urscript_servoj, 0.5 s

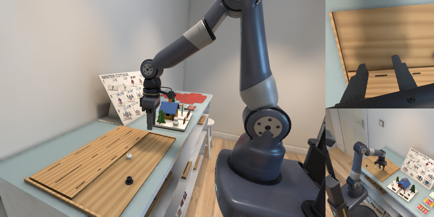R joints 7 24 99 0 56 -12, 444 -46 97, 1 -1 -100, -9 100 -1, 40. Torso joints 490. Base. Camera 244 523 356, 25 -92 -30, -96 -27 3
servoj([0.1165, 0.4198, 1.7333, -0.0073, 0.9810, -0.2021])
rq_move(163)
set_torso([0.490])
set_base([0.000, 0.000, 0.0000])

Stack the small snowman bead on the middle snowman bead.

servoj([-0.1238, 0.5512, 1.6460, 0.0048, 0.9420, 0.0307])
set_base([0.000, 0.000, 0.0001])
